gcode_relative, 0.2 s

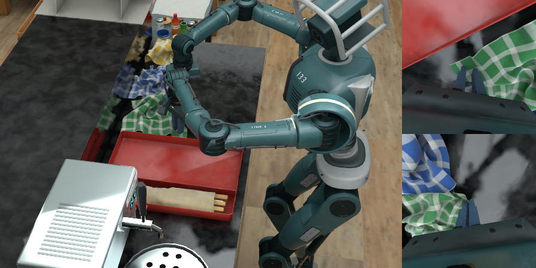R 516 -106 40, 1 0 -100, -93 -38 -1, 3. L 504 47 15, 0 0 -100, 79 -61 0, 14. Base. Camera 204 1533 1359, 11 -73 -67, -99 -16 1

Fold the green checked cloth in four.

T1 G91 G1 X-3.0 Y-4.6 Z-0.7 A0.1 B-0.1 C2.4 S3.8
T2 G91 G1 X-2.7 Y2.6 Z7.7 A0.0 B-0.2 C0.0 S17.8
